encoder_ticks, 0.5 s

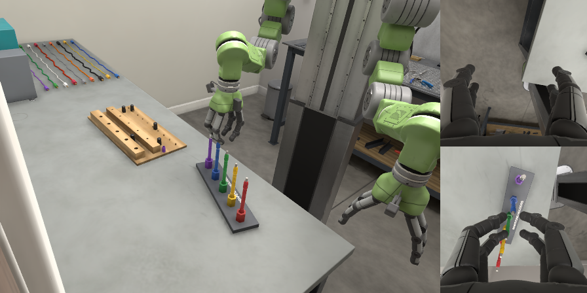R joints -17 -39 85 65 123 144 -29, 408 -97 186, 1 0 -100, -98 19 -1, 20, tips 18 -18 147, 18 18 147, -18 18 147, -18 -18 147. L joints 26 -16 71 56 122 145 -174, 451 376 177, 0 0 -100, 0 -100 0, 126, tips 18 74 147, 18 -74 147, -18 -74 147, -18 74 147. Torso joints 844. Base. Camera 1054 394 670, -67 -51 -54, -65 76 8
1854,1605,3020,2787,3448,3684,1719,20,18,-18,147,18,18,147,-18,18,147,-18,-18,147,2340,1870,2852,2691,3436,3700,72,126,18,74,147,18,-74,147,-18,-74,147,-18,74,147,844,0,0,2048

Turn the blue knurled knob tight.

1853,1553,3033,2831,3435,3698,1049,20,18,-18,147,18,18,147,-18,18,147,-18,-18,146,2340,1867,2867,2677,3437,3699,73,126,18,74,147,18,-74,147,-18,-74,147,-18,74,147,842,0,0,2048
